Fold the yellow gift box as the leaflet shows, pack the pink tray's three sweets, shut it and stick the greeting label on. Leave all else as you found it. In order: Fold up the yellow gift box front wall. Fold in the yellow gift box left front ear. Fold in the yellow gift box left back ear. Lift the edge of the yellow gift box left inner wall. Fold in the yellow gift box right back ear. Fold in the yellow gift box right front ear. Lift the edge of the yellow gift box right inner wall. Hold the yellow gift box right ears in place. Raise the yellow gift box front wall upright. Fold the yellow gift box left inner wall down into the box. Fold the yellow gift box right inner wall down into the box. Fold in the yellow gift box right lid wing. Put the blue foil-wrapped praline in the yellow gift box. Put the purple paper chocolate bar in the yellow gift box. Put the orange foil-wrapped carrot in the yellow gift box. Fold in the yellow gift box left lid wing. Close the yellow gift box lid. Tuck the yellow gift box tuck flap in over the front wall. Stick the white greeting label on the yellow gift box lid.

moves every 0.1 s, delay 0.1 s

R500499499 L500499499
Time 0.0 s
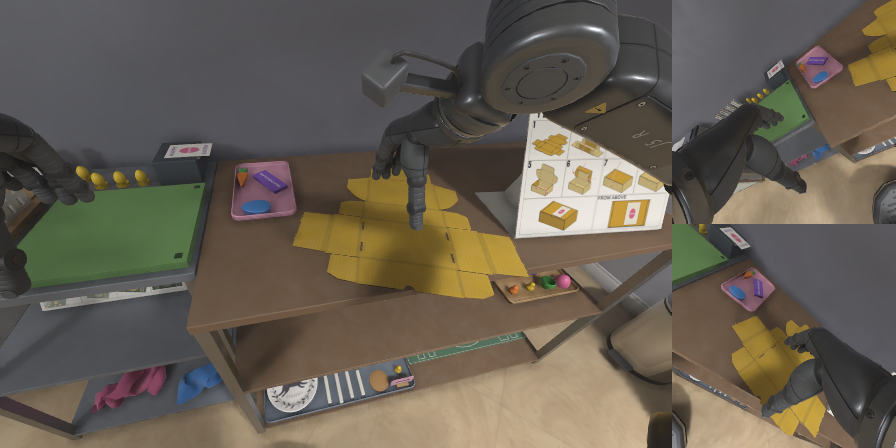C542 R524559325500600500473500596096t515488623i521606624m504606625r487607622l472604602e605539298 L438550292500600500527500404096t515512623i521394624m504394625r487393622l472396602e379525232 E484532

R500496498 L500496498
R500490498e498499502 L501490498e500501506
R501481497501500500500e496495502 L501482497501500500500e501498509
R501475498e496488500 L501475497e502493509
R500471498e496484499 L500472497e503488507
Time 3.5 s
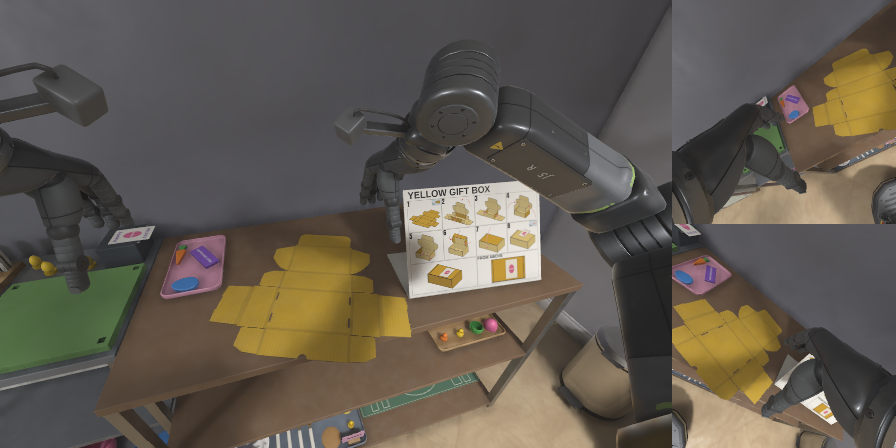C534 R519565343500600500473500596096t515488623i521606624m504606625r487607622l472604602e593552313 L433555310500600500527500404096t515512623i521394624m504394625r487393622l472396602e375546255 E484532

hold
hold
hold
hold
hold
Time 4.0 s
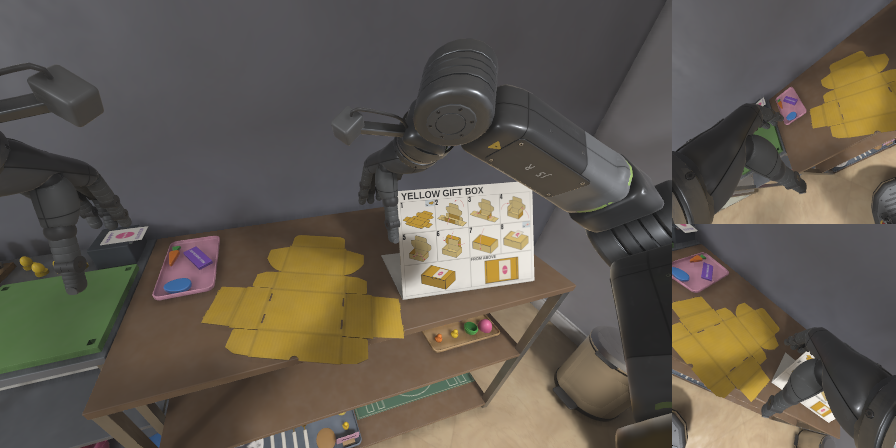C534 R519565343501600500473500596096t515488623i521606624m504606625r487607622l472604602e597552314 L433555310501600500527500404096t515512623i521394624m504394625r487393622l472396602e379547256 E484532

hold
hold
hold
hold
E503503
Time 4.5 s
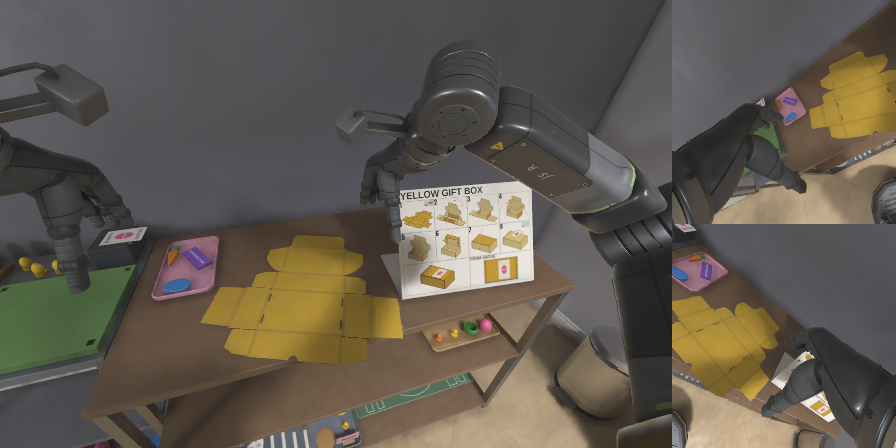C534 R519565343500600500473500596096t515488623i521606624m504606625r487607622l472604602e596552313 L433555310500600500527500404096t515512623i521394624m504394625r487393622l472396602e378546256 E484532

E519520
E543544
E562564
E561563
E542543
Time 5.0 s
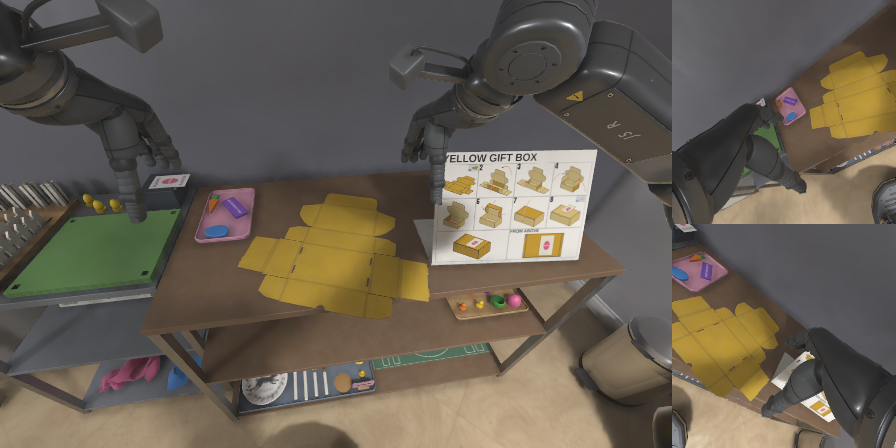C544 R538561339500600500489500599096t515488623i521606624m504606625r487607622l472604602e609548297 L448551321500600500511500401096t515512623i521394624m504394625r487393622l472396602e385542277 E494543

hold
hold
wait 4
Ri500501500
Rt500495498i500506497m500503498r500501500
Rt497487494i500514493m500510495r500506497l500503498
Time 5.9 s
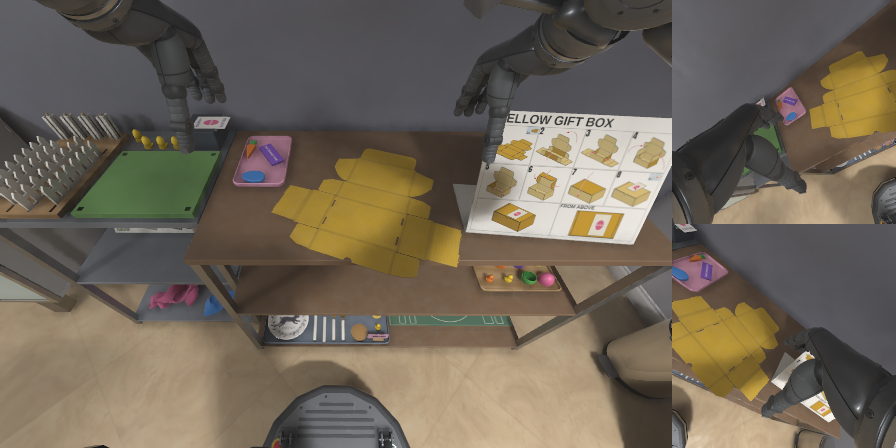C550 R550558335500600500500500600096t515488623i521606624m504606625r487607622l472604602e616545286 L459549327500600500500500400096t515512623i521394624m504394625r487393622l472396602e391540290 E500549

Rt500481488i500520487m500516490r500511493l500507495
Rt501481486i500520486m500517488r500519487l498515488
Rt499488489m500510491r500514489l498516486
Ri500507493m500509492
Rt499498497r500507494
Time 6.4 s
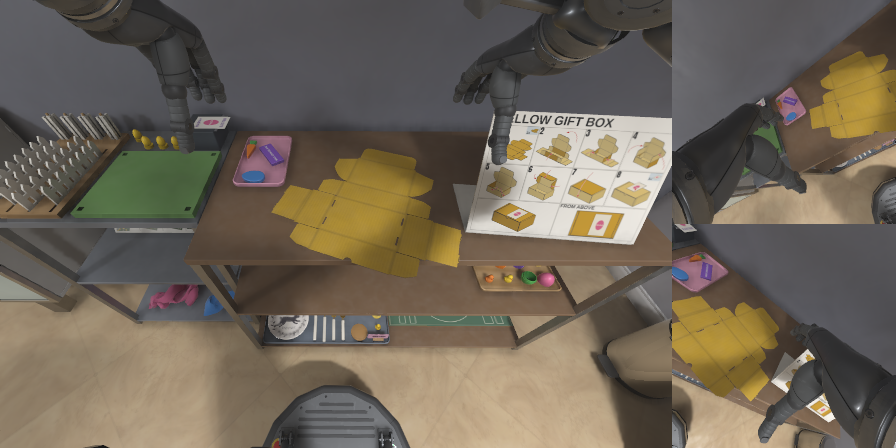C550 R550558335500600500500500600096t515466609i521627610m504625613r487624610l471618592e616545286 L459549327500600500500500400096t515512623i521394624m504394625r487393622l472396602e391540290 E500549

Rt501499499i500501498r500505496l499504495
Rt502500499 Li500499500
Lt500505498i500494497m500497498r500499500
Rt501500500 Lt499512494i500487493m500490494r500494497l500497498
Lt499518489i500481488m500486491r500490494l500493495
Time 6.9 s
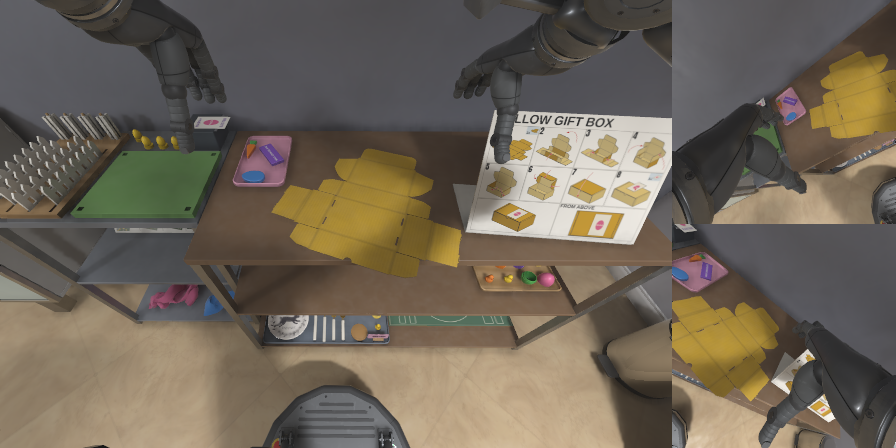C550 R550558335500600500500500600096t515464606i521630607m504630608r487631605l469624585e616545286 L459549327500600500500500400096t515513623i521394624m504393625r487393622l472396602e391540290 E500549

Lt502519486i500481487m500480486r500481487l498485488
Lt499512490i500486488m500486489r500486489l498484486
Lt500506493i500493492m500491492
Li500497496r500493494
Lm500498499r500495496l499496495
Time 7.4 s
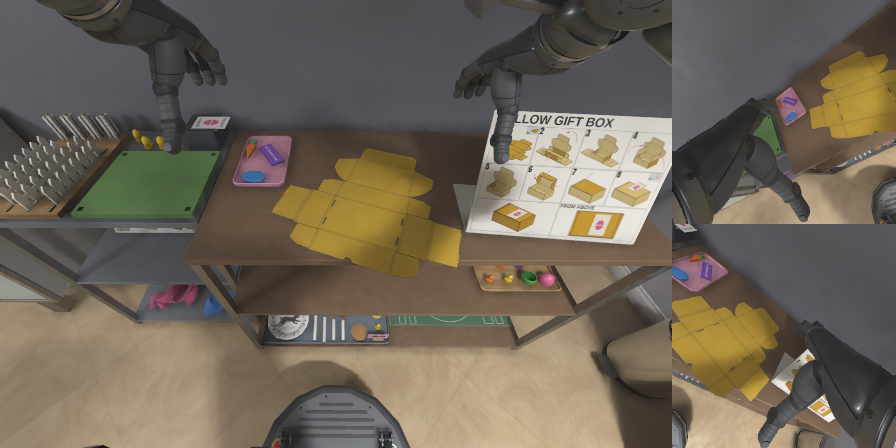C550 R550558335500600500500500600096t515464606i521630607m504630608r487631604l469624585e616545286 L459549327500600500500500400096t515535608i521371609m504371609r487374609l470379588e391540290 E500549

hold
R499500499500500501500
R496502499499499503500
R492504499498498505500
R487506499497497507500
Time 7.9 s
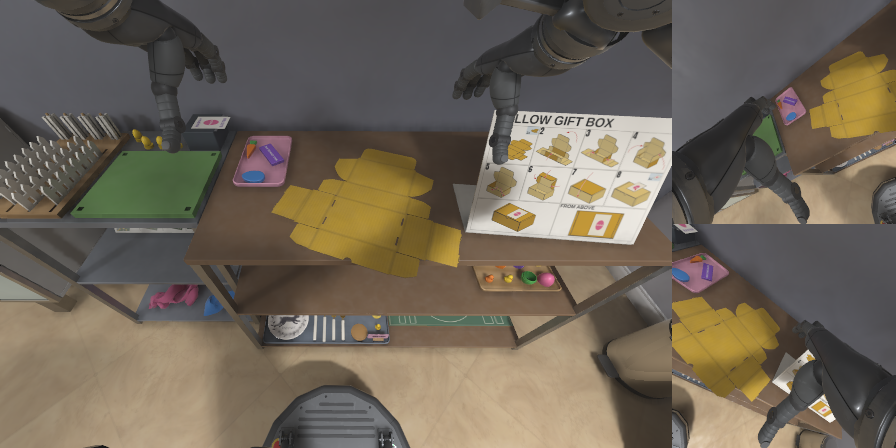C550 R550559335499600500500500600096t515464606i521630607m504630608r487631604l469624585e617546286 L459549327500600500500500400096t515536606i521371607m504369608r487369605l469376585e391540290 E500549

R482509498496497510500e500506501
R478511498494496513500e501506500
R476511497493496516500e502509499
R472511495492496519500e501512500
R468509493490497522500e500514501
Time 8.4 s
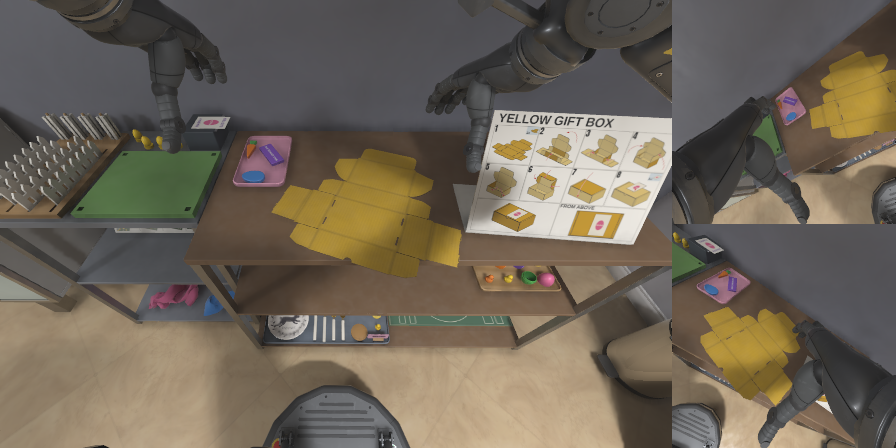C550 R540563334481598490493508599096t515464606i521630607m504630608r487631604l469624585e617549286 L458549327500600500500500400096t515536606i521371607m504369608r487369605l469376585e391540290 E500549

R465506492488498526500e501516500
R463502490486499529500e503516498
R462497489483501532500e502515498
R462490488480503534500e502516498
R463482489476506537500e501517498
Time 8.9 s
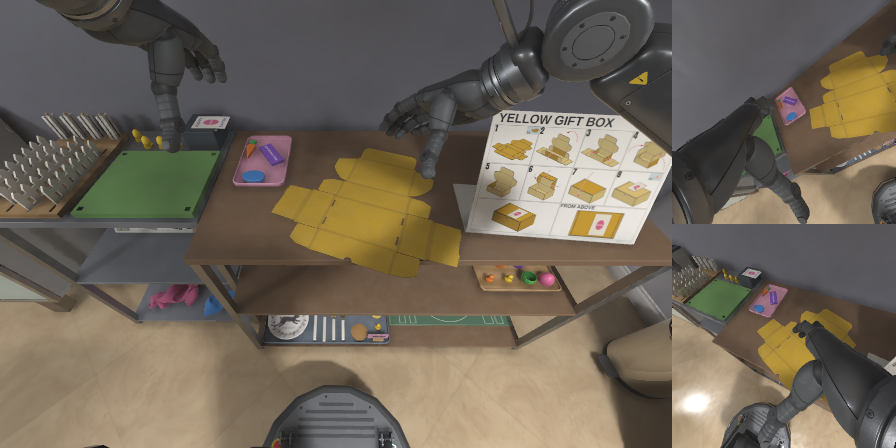C551 R521565330441575470483525595096t515464606i521630607m504630608r487631604l469624585e617556286 L459548327500600500500500400096t515536606i521371607m504369608r487369605l469376585e391540290 E500549

R467475491472508539500e500518498
R473468497469509541500e502518496
R481465504465511542500e501519496
R491463514462513543500e503519494
R502465524459514543500e502519494
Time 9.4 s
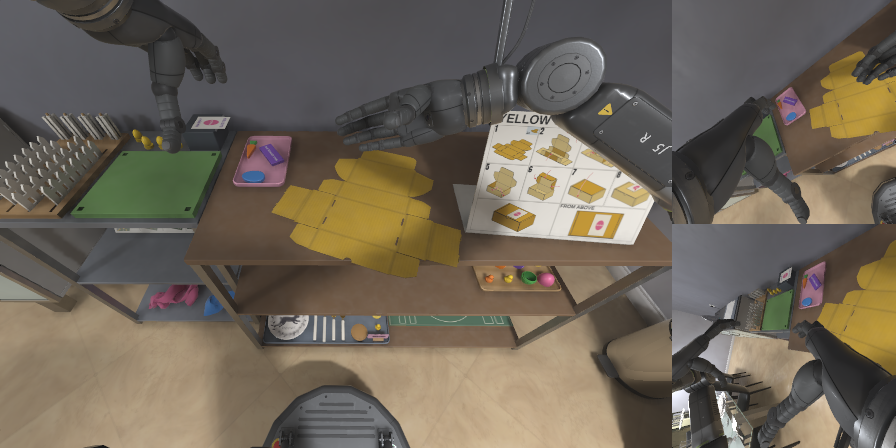C550 R505550327408504461468552579096t515464606i521630607m504630608r487631604l469624585e617565285 L459549327500600500500500400096t515536606i521371607m504369608r487369605l469376585e391540290 E500549

R512471534456515542500e501520494
R522478542451516543500e501519493
R529486546447515545500e501517493
R534494546441513547500e501514494
R531503539439508547500e501510496
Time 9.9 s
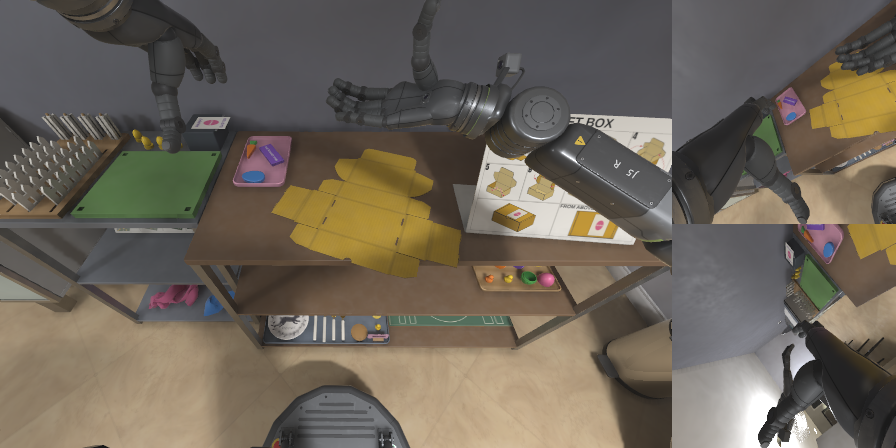C550 R512534347433428515437567540096t515464606i521630607m504630608r487631604l469624585e618574282 L459549327500600500500500400096t515536606i521371607m504369608r487369605l469376585e391540290 E500549

R525509528440503548500
R518515519442500546500
R512521512445499544500e499501501
R508527507446500543500e500499501
R507534504446502543500e499501501
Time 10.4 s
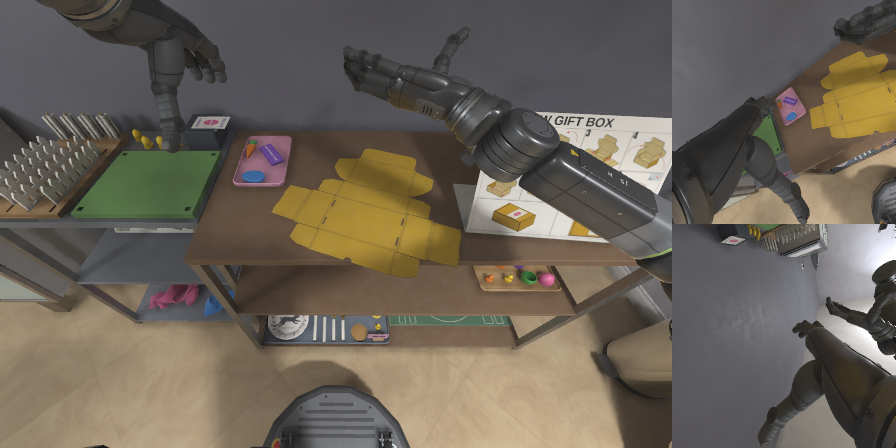C550 R526541364489454588401516496096t515464606i521630607m504630608r487631604l469624585e618577281 L459548327500600500500500400096t515536606i521371607m504369608r487369605l469376585e391540290 E500549

R509540503447506541500e498503501
R513547503448511539500e497504502
R517549502452517535500e496506502
R522550501455521530500e496507502
R524547498460523524500e495507502
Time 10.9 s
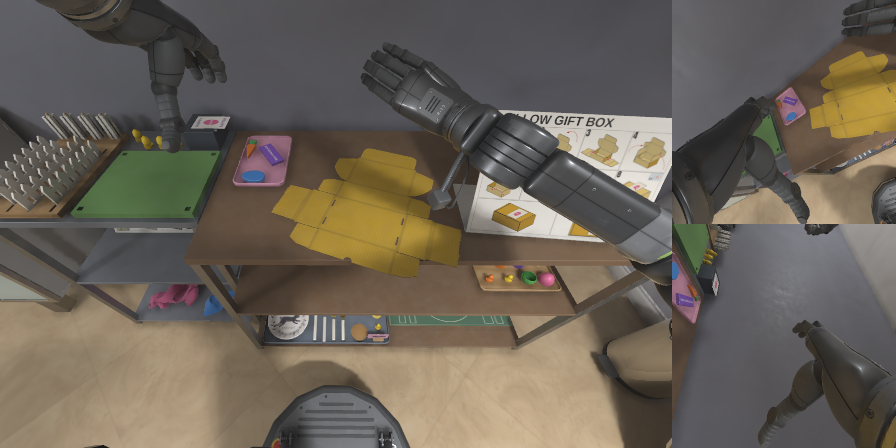C550 R532565367505541591416453526096t515464606i521630607m504630608r487631604l469624585e617579282 L459548327500600500500500400096t515536606i521371607m504369608r487369605l469376585e391540290 E500549

R524545494464523520500e496507502
R522541490467523518500
R520539486469523515500
R517533482472522513500
R514529480475520510500
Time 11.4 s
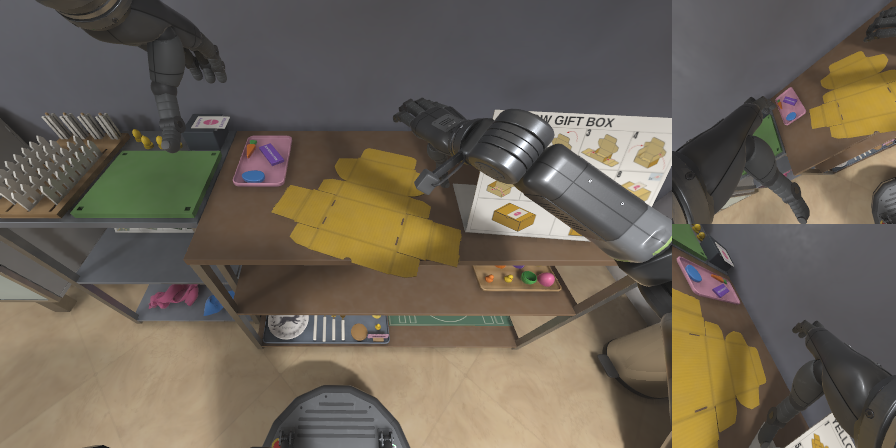C550 R544590362509589545454463581096t515464606i521630607m504630608r487631604l469624585e615582282 L458548327500600500500500400096t515536606i521371607m504369608r487369605l469376585e391540290 E500549

R513525480477518508500
R511521480479517506500
R509517481482515505500
R507514483485513504500
R506510485488510503500
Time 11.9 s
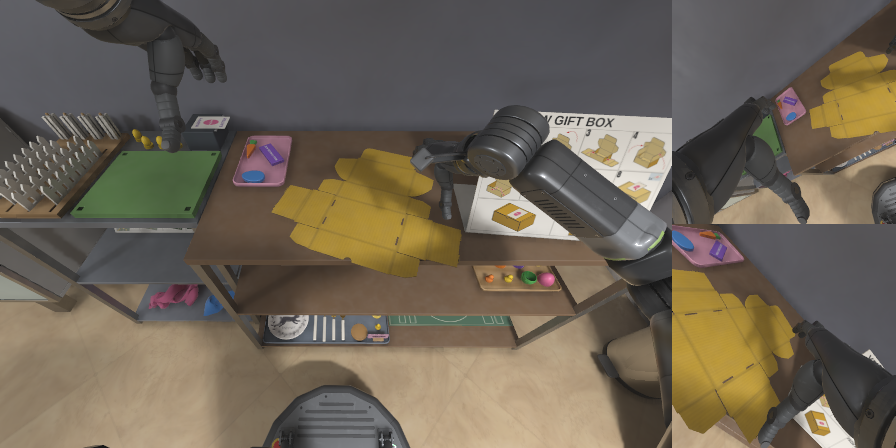C550 R550603351504600506486494599096t515464606i521630607m504630608r487631604l469624585e613584283 L459548327500600500500500400096t515536606i521371607m504369608r487369605l469376585e391540290 E500549

R505507487490508502500e496505501
R504505490493506501500
R502504493495504500500
hold
R500499498
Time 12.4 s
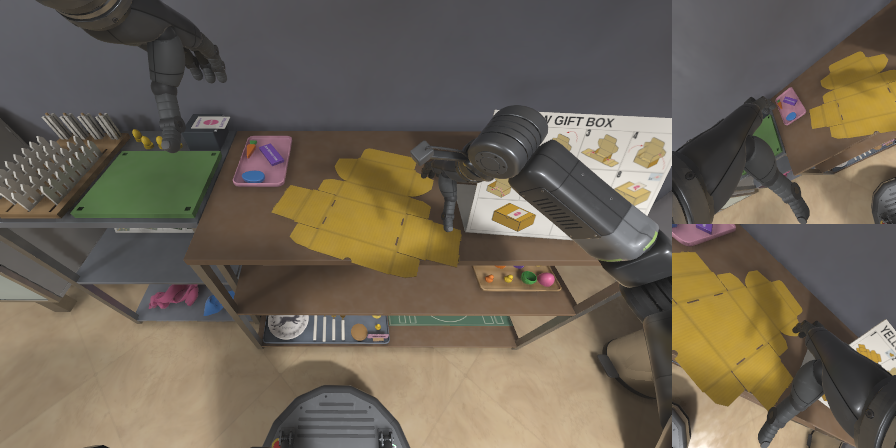C550 R552607345500600490500510600096t515464606i521630607m504630608r487631604l469624585e612586283 L459548327500600500500500400096t515536606i521371607m504369608r487369605l469376585e391540290 E500549

hold
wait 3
R500498498
hold
hold
R500498499
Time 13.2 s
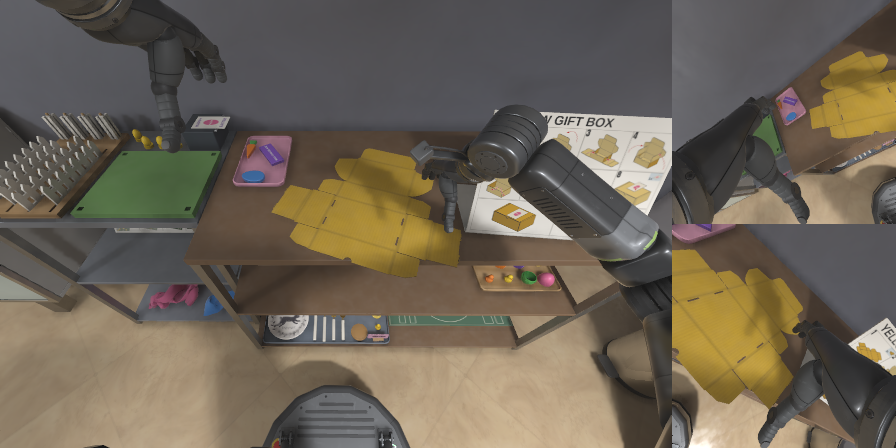C550 R552607344500599490500510599096t515464606i521630607m504630608r487631604l469624585e612586283 L459548327500600500500500400096t515536606i521371607m504369608r487369605l469376585e391540290 E500549

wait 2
R503502501500504499500 L503518511500502500500e496501496
R506506504500507498500 L505537524499504500500e491505493
R508508505499508498500 L506549532498506500500e494512497
R508508506499508498500 L506548533498506500500e498519503
R509508506500508498500 L506548532499506500500
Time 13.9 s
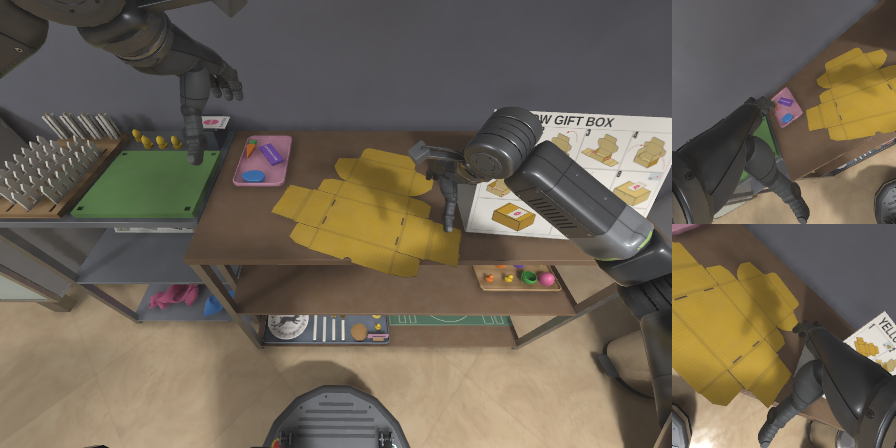C550 R554609346501599489507511599096t515464606i521630607m504630608r487631604l469624585e612587283 L460560334500600498495498400096t515536606i521371607m504369608r487369605l469376585e389542289 E500549

R509509505500508497500 L507549532499506500500
R509509504500508497500 L507548532499506500500e508530510
R508509504500508497500 L507548532499505500500
R508511505500508498500 L507549532500505500500
R507514505499507498500 L506548532500505500500
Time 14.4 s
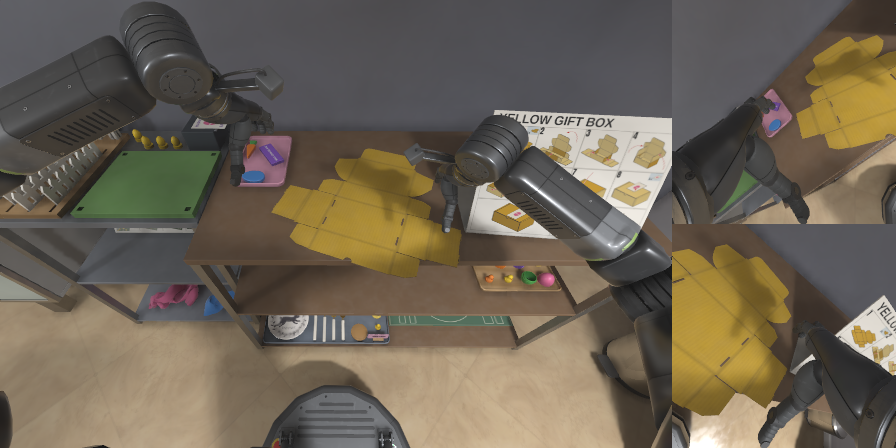C550 R559614349504599488522511597096t515464606i521630607m504630608r487631604l469624585e610588284 L463585351499600494485494401096t515536606i521371607m504369608r487369605l469376585e392555293 E500549

R507517504500506498500 L507548531499506500500
R506519503500506498500 L507548532499506500500
R505520502500505499500 L507549532499506500500
R504521502500504499500 L507548532500506500500e521520511
R503522501500503499500 L506548532500505500500e523518511
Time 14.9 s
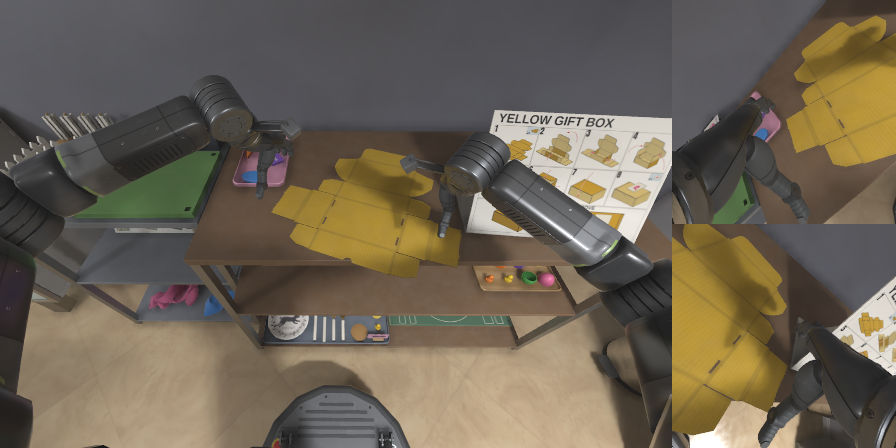C550 R562623351505599487532511594096t515464606i521630607m504630608r487631604l469624585e609591283 L466609367498600492476492403096t515536606i521371607m504369608r487369605l469376585e399567298 E500549

R501523500 L507548532499505500500
R500523499 L507548532499506500500
R500522499 L507545530500506500500
R500514499 L504529519
L502511507
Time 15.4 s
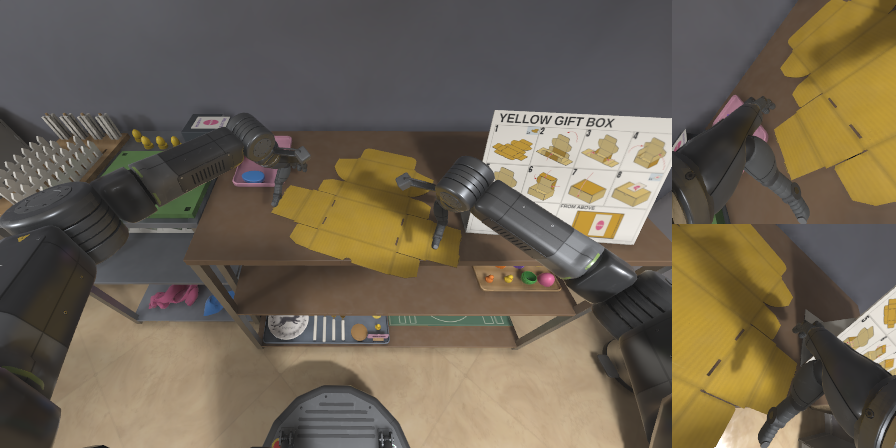C551 R563635351506599486535511593096t515464606i521630607m504630608r487631604l469624585e608596280 L469633382496599490466489407096t515536606i521371607m504369608r487369605l469376585e413576303 E500549

L499499501501500500500
hold
hold
hold
hold
hold
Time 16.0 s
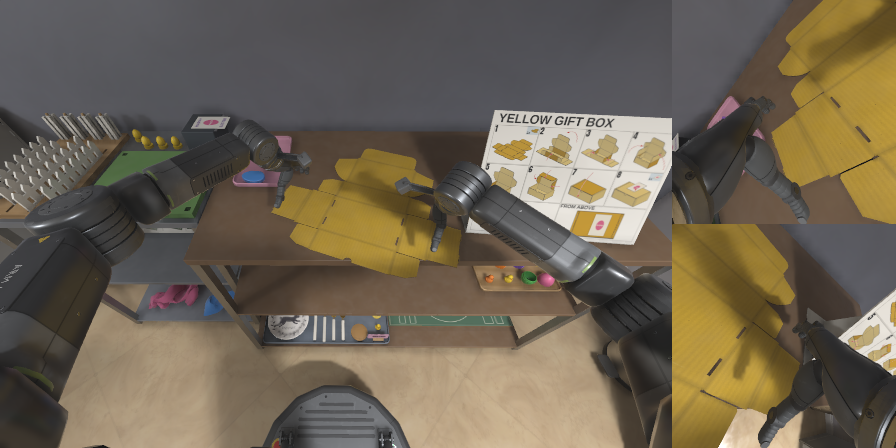C551 R563636352506599487535511593096t515464606i521630607m504630608r487631604l469624585e608596280 L470636385496599490465490407096t515536606i521371607m504369608r487369605l469376585e416578304 E500549

L500498498
L500497498
L500498499
hold
hold
hold
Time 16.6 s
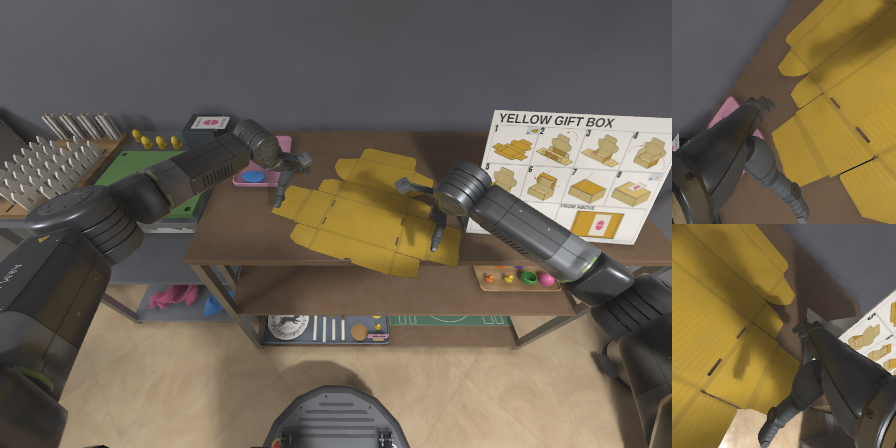C551 R563636352506599487535511593096t515464606i521630607m504630608r487631604l469624585e608596280 L470636384496599490465490407096t515536606i521371607m504369608r487369605l469376585e416578304 E500549

R500516499 L500516498
R501532498 L500531497
R501534498 L500534496
R500522499 L500521498
R499510499 L500510499
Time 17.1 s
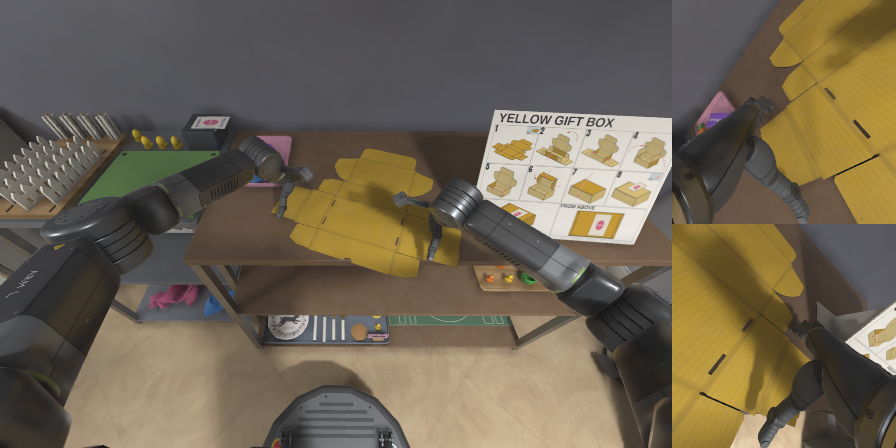C551 R563646351506599486535511593096t515464606i521630607m504630608r487631604l469624585e607599278 L470646384496599490465489407096t515536606i521371607m504369608r487369605l469376585e417582303 E500549

Re501498501
hold
L500501499499499500500
Rm501499502
Rm501499502 Lm500501501
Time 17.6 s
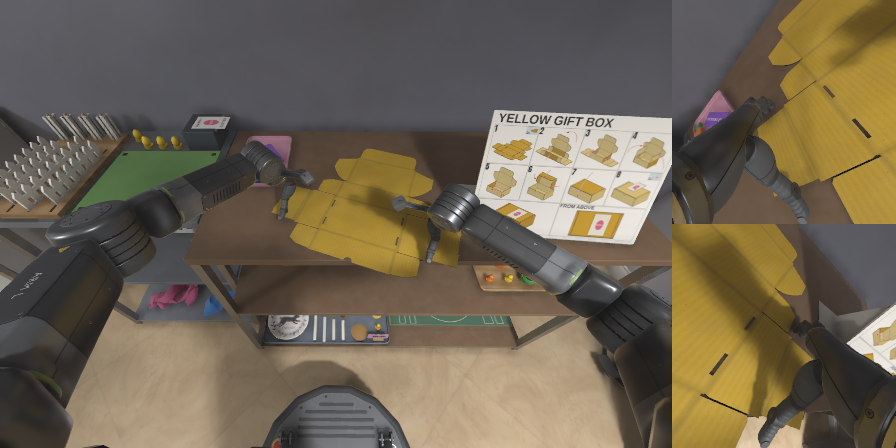C550 R563648352506599488535509593096t515464606i521630607m503631607r487631604l469624585e608600278 L470647384497600491466491407096t515536606i521371607m504369608r487369605l469376585e418584303 E500549

L499501499
R499501498m501499502 L497500496e497496500
R496501497 L495499490
R493500495498499501500 L491499483499498500500
R491500493498498501500m502498501 L488499476499496500500m500502501
R490500492498496500500 L485499472499494500500
